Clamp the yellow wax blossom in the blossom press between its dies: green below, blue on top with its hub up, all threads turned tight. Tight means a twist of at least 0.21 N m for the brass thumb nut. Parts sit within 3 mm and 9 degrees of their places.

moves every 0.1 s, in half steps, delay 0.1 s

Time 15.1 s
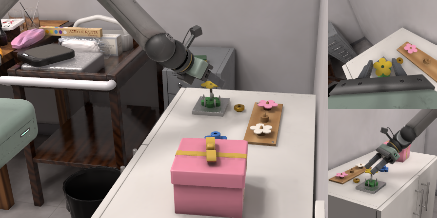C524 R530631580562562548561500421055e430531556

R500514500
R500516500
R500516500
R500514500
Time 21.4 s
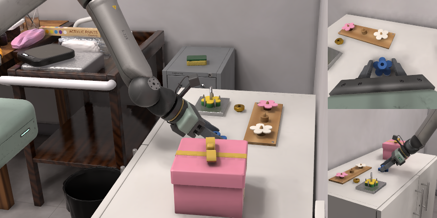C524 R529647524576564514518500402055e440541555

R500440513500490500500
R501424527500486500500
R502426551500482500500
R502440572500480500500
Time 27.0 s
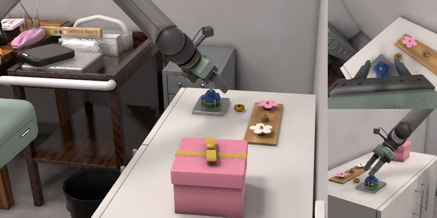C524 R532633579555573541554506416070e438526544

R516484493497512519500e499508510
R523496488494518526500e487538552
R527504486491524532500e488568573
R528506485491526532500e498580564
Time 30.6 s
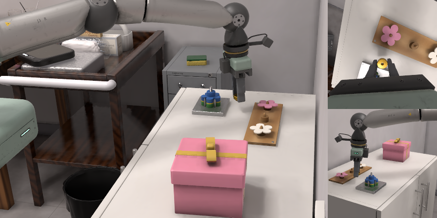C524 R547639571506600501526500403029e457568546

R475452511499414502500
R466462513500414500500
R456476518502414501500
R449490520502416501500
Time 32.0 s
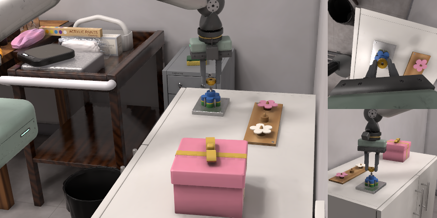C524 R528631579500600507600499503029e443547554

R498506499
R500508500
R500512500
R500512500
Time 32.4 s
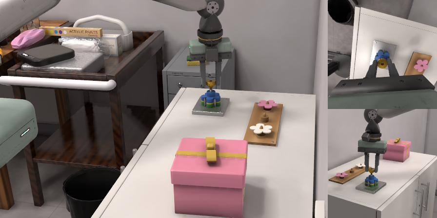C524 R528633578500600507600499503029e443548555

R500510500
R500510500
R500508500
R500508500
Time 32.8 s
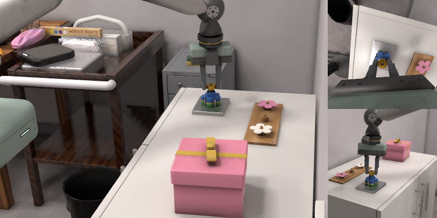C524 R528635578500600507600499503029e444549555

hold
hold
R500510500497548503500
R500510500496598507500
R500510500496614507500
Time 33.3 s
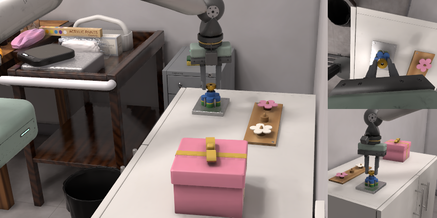C524 R528635578501600506599500488029e443550556

R500510500495616506500
R500510500493618505500
R500510500493618505500
R500510500495616503500
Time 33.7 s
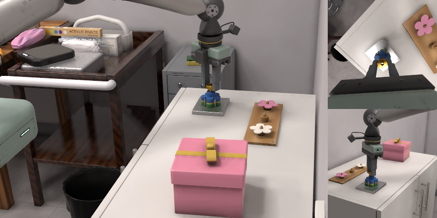C524 R528635578501600503563502422029e442554559

R500510500496616502500
R500510500497618500500
R500508500500618500500
R500508500500618500500
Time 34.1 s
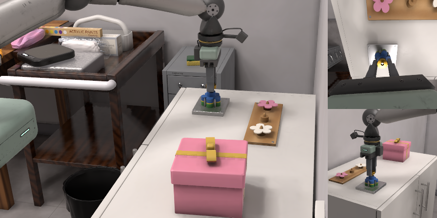C524 R528635578500600500480500402029e441558561

R499508502499618502500
R499508502499616502500
R499508502500616500500
R499508502500618500500
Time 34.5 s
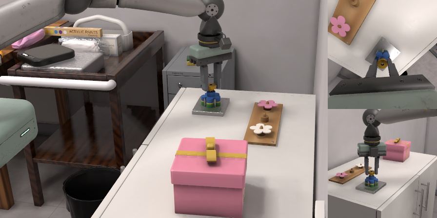C524 R528635578500600500407500464029e440561563

R499508502499616502500
R499508502499616502500
R499508502500616500500
R499508502500616500500
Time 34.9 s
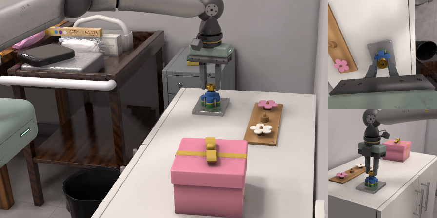C524 R528635578500600500414500550029e439563564

R499508502502610501500
R500508500500568500500
R500508500500524500500
hold
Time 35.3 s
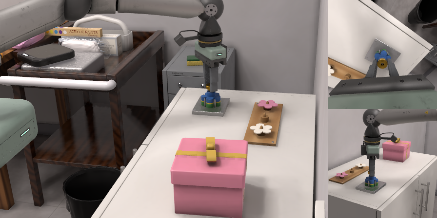C524 R528635578500600500469500595029e439565565

hold
R500500500
hold
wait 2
R500504500500480500510
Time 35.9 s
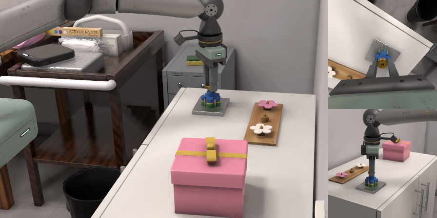C524 R528635578500600500471500596029e439565565

R500508500500458500509
R500508500500428500500
R500502500500402500500
R500500500500392500500
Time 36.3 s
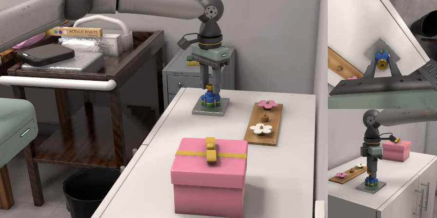C524 R528637578500600500442500581038e439565564

R502500501500392500500
R500500500500390500500
R500500500500390500500
R500500500500390500500
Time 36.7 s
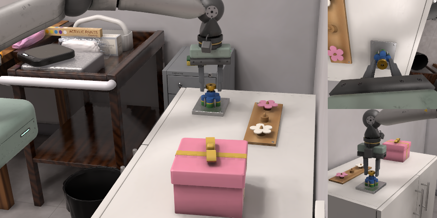C524 R528636578500600500400500501038e440562563

R500500500500390500500
R500500500500392500500
R502500501500392500500
R500500500500390500500
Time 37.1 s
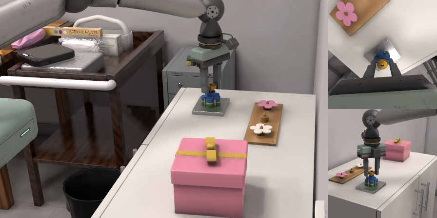C524 R528636578500600500425500433038e441560562

R500500500500390500500
R500500500500390500500
R500500500500390500500
R500500500500390500500
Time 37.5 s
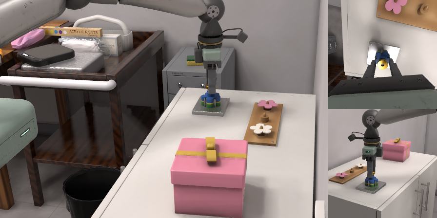C524 R528637578500600500511500401038e442557560

R500500500500390500500
R500500500501392498500
R500500500500390500500
R500500500500390500500
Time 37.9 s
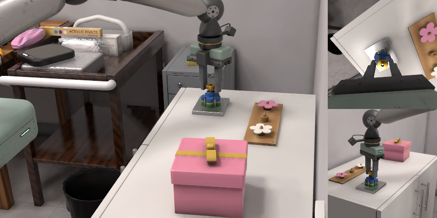C524 R528637578500600500575500434038e443554558

R500500500502392501500
R498500499500392500500
R500500500500390500500
R499498502500390500500
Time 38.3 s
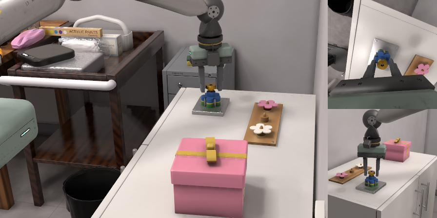C524 R528637578500600500597500523038e444551555

R500500500500390500500
R501500498500392500500e501500498
R500500500500400500500
R499500502500438500500
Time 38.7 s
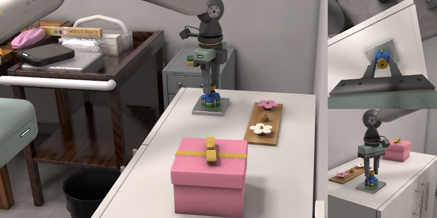C524 R528637578500600500549500587038e446549553

R501498498500478500500
hold
hold
R500500500500520500462
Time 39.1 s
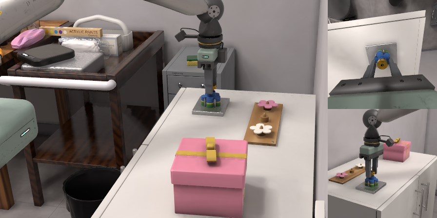C524 R528636578500600500531500595038e446548552

R500500500500544500500
R499500502500572500500
R500500500500596500500
R500500500500608500500
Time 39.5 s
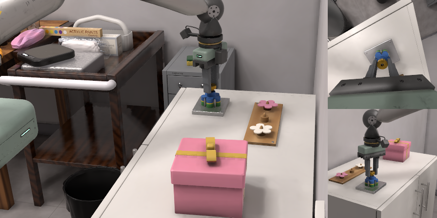C524 R528636578500600500560500580029e445549554

R500500500500610500500
R499500502500610500500
R500500500500610500500
R500500500500610500500
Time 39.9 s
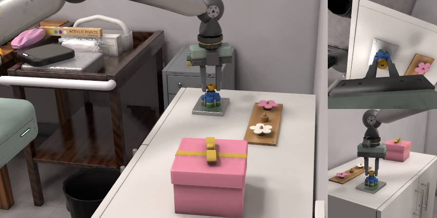C524 R528636578500600500600500498029e444552557

R500500500500610500500
R500500500500610500500
R500500500500608500500
R500500500500608500500
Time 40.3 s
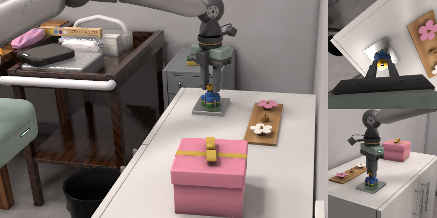C524 R528637578500600500565500424029e442556559

R500500500500610500500
R500500500500610500500
R500500500500610500500
R500500500500610500500
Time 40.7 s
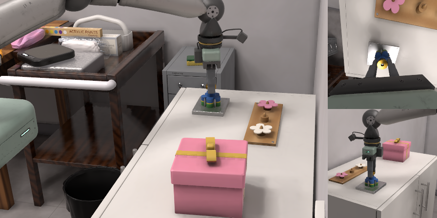C524 R528637578500600500487500401029e441558561

R500500500500610500500
R500500500500610500500
R500500500500610500500
R500500500500610500500
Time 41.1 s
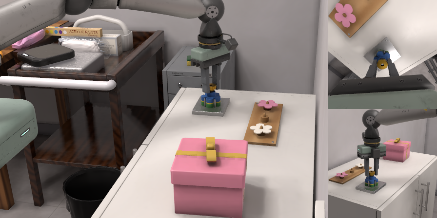C524 R528637578500600500417500444029e440561562

R500500500500610500500
R500500500500610500500
R500500500500608500500
R500500500500610500500
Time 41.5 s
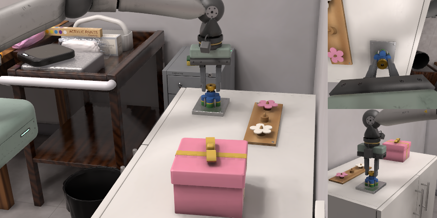C524 R528637578500600500403500525029e440563564

R500500500500610500500
R500500500500610500500
R500500500500602500500
R500500500500562500500
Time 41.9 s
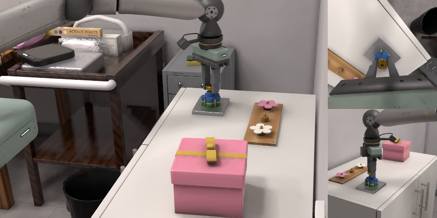C524 R528637578500600500445500584029e439565564

R500500500500520500500
R500500500500504500500
hold
hold
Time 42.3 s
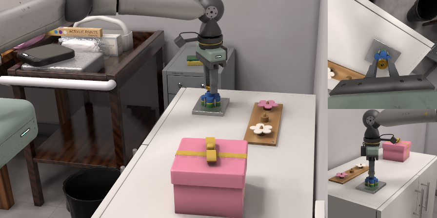C524 R528637578500600500471500596029e439566565

R500500500500480500510
R500500500500456500509e499504502
R500500500500428500500
R499502502500404500500
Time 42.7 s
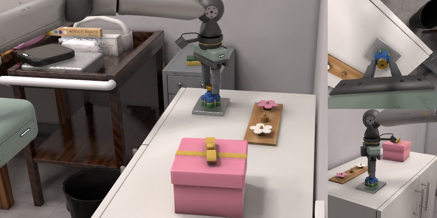C524 R528637578500600500456500590038e439566565

R500500500500392500500
R500500500500390500500
R500498500500390500500
R500498500498392499500
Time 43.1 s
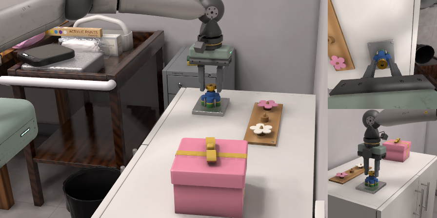C524 R528637578500600500402500521038e440565564

R500500500500392500500
R500500500500390500500
R500500500500390500500
R500500500500390500500
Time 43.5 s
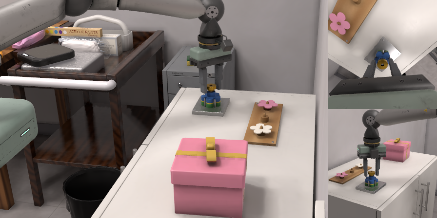C524 R528637578500600500419500441038e440562563

R501500498500390500500
R500500500500390500500
R500500500500392500500
R500500500500390500500
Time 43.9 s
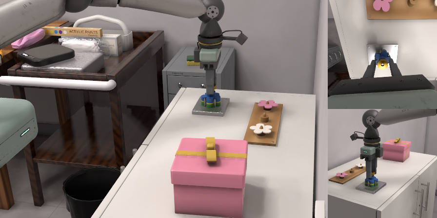C524 R528637578500600500480500402038e441559561

R500500500500390500500
R500500500500392500500
R498500499500392500500
R500500500500390500500
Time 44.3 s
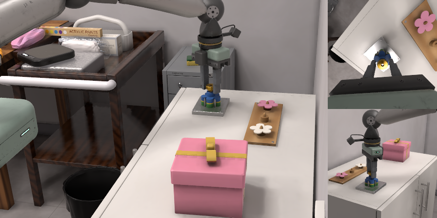C524 R528637578500600500559500420038e442556559

R500498500500390500500
R500500500502390501500
R500500500502390501500
R500500500500390500500e504492493
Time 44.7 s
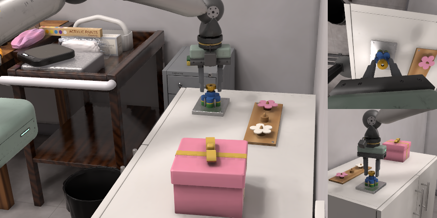C524 R528637578500600500600500491038e443553557

R500500500500392500500
R500500500500390500500
R501498498500390500500
R499500502500398500500
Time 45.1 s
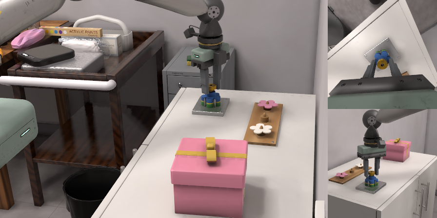C524 R528637578500600500565500576038e445551555

R502500501500438500500
R500500500500480500500
hold
R500500500
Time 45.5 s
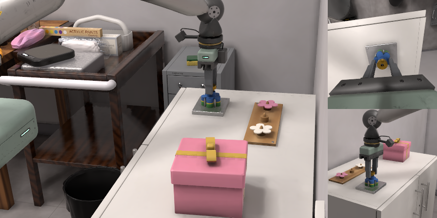C524 R528637578500600500531500595038e446549553

R501500498500504500462
R500500500500520500500
R499500502500542500500
R500500500500572500500
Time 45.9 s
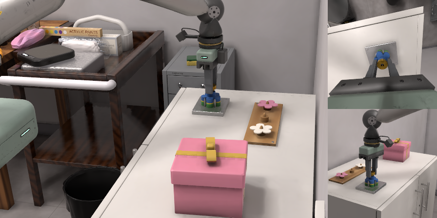C524 R528637578500600500542500591029e446549553

R500500500500596500500
R500500500500606500500
R499500502500610500500
R499500502500610500500
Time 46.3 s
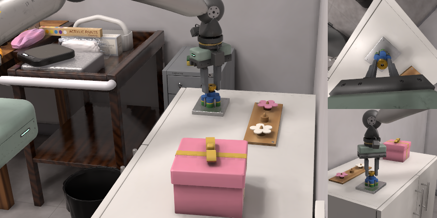C524 R528637578500600500587500549029e444552555

R500500500500610500500
R500500500500610500500
R500500500500610500500
R500500500500610500500
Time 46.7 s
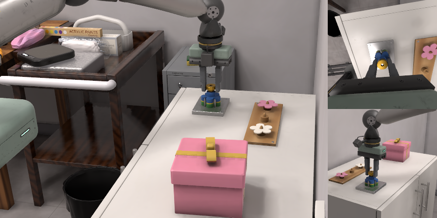C524 R528637578500600500590500457029e443555558

R500500500500608500500
R500500500500610500500
R500500500500610500500
R500500500500610500500
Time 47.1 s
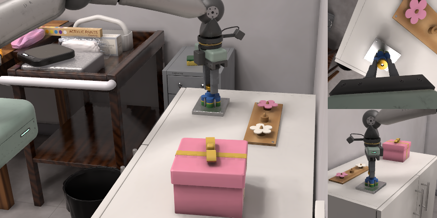C524 R528637578500600500538500408029e442557560

R500500500500610500500
R500500500500610500500
R500500500500610500500
R500500500500610500500
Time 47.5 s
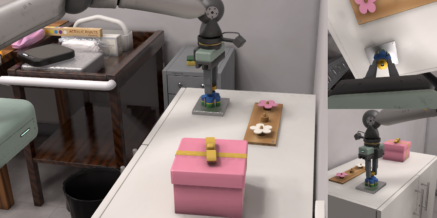C524 R528637578500600500447500415029e441560562

R500500500500608500500
R500500500500608500500
R500500500500610500500
R500500500500610500500
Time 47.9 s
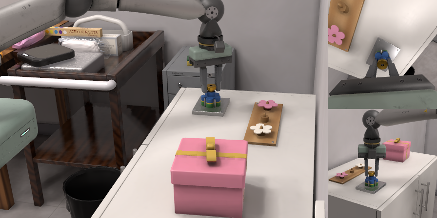C524 R528637578500600500404500472029e440563563

R500500500500610500500
R500500500500610500500
R500500500500610500500
R500500500500610500500
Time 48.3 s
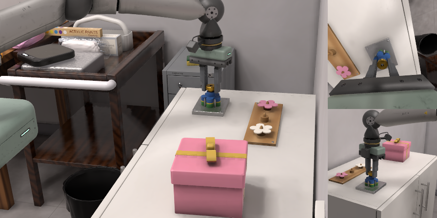C524 R528637578500600500422500562029e439565564

R500500500500602500500
R500500500500564500500
hold
hold
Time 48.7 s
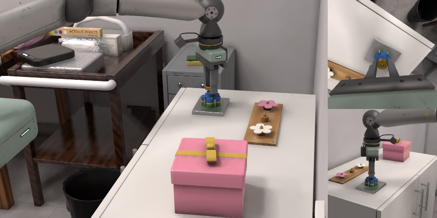C524 R528637578500600500469500595029e439567565

R500500500500500500500
R500500500500498500510
R500500500500480500509
R500500500500458500500
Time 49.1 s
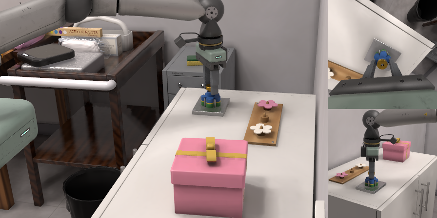C524 R528637578500600500468500595039e439567565

R500500500500428500500e500500500
R500500500500404500500
R500500500500394500500
R500500500500390500500
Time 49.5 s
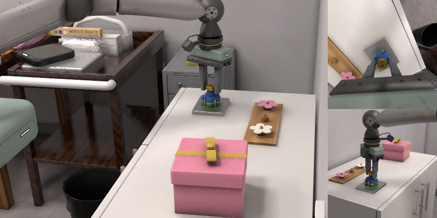C524 R528637578500600500420500560038e439566565

R500500500500390500500
R500498500500390500500
R500500500500390500500
R500500500500390500500
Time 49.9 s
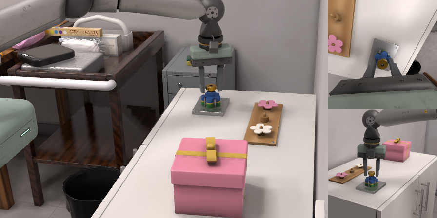C524 R528637578500600500402500480038e440563563

R500500500500390500500
R500498500501390498500
R500500500500392500500
R500500500500392500500
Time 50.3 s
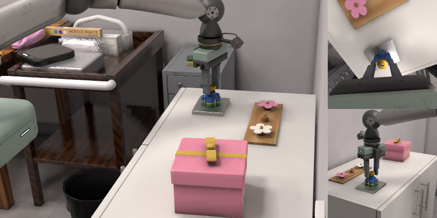C524 R528637578500600500450500413038e441561562

R500500500500390500500
R498500499500390500500
R500500500500390500500
R500500500500390500500
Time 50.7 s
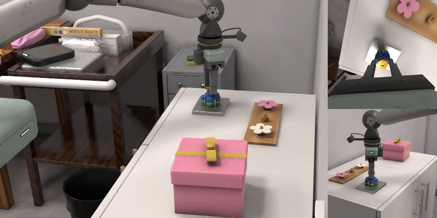C524 R528637578500600500532500405038e442558560

R500500500500390500500e501492496
R500500500500392500500
R500500500500392500500
R500498500502390501500
